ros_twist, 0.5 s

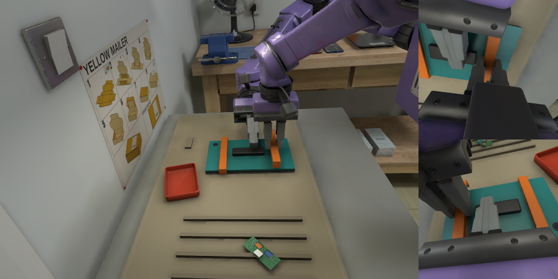R 509 -9 56, -1 90 -44, 100 1 0, 0. L 461 0 59, 0 0 -100, -100 -1 0, 17. Base. Camera 522 568 449, 14 -83 -55, -99 -10 -10

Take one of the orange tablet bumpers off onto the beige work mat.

right_twist: {linear: {x: 0.029, y: 0.001, z: 0.012}, angular: {x: 0.00, y: 0.00, z: 0.00}}
right_gripper: {position: 0.000}
left_twist: {linear: {x: -0.007, y: 0.030, z: 0.022}, angular: {x: 0.00, y: 0.00, z: 0.00}}
left_gripper: {position: 0.000}
cmd_vel: {linear: {x: 0.000, y: 0.000}, angular: {z: 0.000}}
